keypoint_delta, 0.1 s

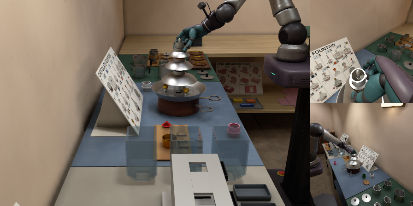R 107 349 1450, -56 76 -32, -50 0 87, 40, tips 15 9 124, 15 84 125, 7 43 73, -10 41 64, -22 39 56. Base. Camera 642, 0 39 92, 100 1 0

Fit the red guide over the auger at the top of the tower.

R519492511497499504502499496t500500500i500500500m500500500r500500502l501500502 B500500500
